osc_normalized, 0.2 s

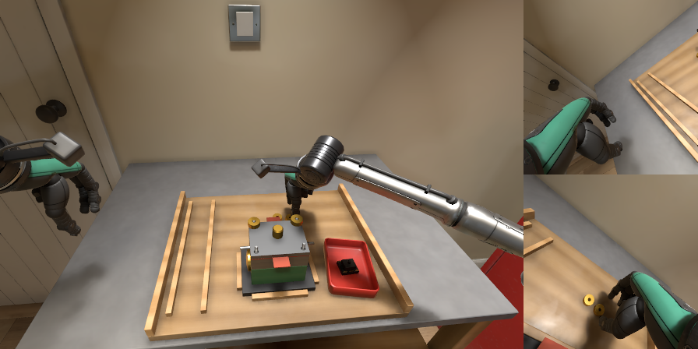R 612 -126 67, -1 0 -100, 100 0 -1, 21, tips 15 21 125, 15 72 126, 7 43 74, -10 40 66, -21 39 60. L 482 256 185, 0 0 -100, -100 -1 0, 35, tips 15 -22 125, 24 -72 126, 7 -72 126, -10 -41 66, -21 -39 59. Base. Camera 152 -8 485, 82 -8 -57, -9 -100 1

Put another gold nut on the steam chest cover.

[0.002, -0.002, -0.006, 0.000, 0.000, 0.000, 0.56, 0.000, 0.000, 0.000, 0.000, 0.000, 0.000, 0.000, 0.000, 0.000, 0.000, 0.000, 0.000, 0.000, 0.000, 0.000, 0.000, 0.000, 0.000, 0.000, 0.000, 0.000, 0.27, 0.000, 0.000, 0.000, 0.000, 0.000, 0.000, 0.000, 0.000, 0.000, 0.000, 0.000, 0.000, 0.000, 0.000, 0.000, 0.000, 0.000, 0.000]
